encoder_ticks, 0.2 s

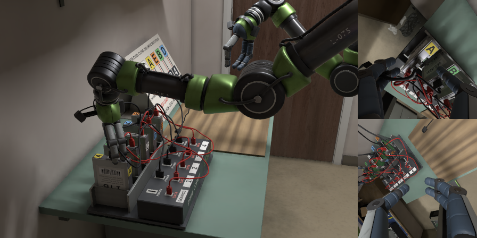R joints 22 -1 133 60 -98 129, 470 -222 314, 27 27 -92, -52 -77 -38, 31, tips 0 -25 145, 12 23 146, -12 23 146. L joints 0 39 59 28 -77 128, 717 175 179, -9 6 -99, 62 -78 -10, 79, tips 0 49 144, 12 -51 145, -12 -43 146. Torso joints 777. Base. Camera 300 987 690, 25 -87 -43, -96 -27 -2
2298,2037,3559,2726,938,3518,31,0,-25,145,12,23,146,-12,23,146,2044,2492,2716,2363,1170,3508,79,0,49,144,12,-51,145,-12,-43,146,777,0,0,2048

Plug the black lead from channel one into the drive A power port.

2298,2037,3560,2726,938,3518,32,0,-25,145,12,24,146,-12,23,146,2043,2490,2743,2361,1148,3520,72,0,45,145,12,-43,146,-12,-44,146,777,0,0,2048
